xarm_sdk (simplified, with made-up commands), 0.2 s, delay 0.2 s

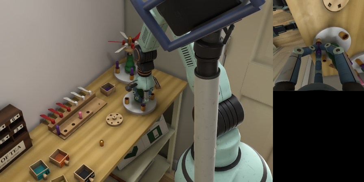R 345 -168 859, -1 1 -100, 72 -70 -1, 6, tips 0 -10 146, 11 6 146, -10 6 146. Base. Camera -197 725 1815, 41 -63 -65, -83 -55 1
arm.set_servo_cartesian([345.4, -168.3, 859.4, -179.5, 0.0, 45.8])
arm.set_gripper_position(37)
arm.move_thumb(0.0, -10.2, 146.0)
arm.move_index(10.6, 6.0, 145.9)
arm.move_middle(-9.5, 5.6, 146.0)
base.move(0.0, 0.0, 0.0)

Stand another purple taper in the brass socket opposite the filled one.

arm.set_servo_cartesian([345.0, -168.1, 845.8, -179.5, -0.1, 45.8])
arm.set_gripper_position(101)
arm.move_thumb(0.0, 11.0, 132.6)
arm.move_index(-16.0, -9.6, 124.6)
arm.move_middle(16.9, -9.7, 124.6)
base.move(-0.1, -0.1, 0.0)
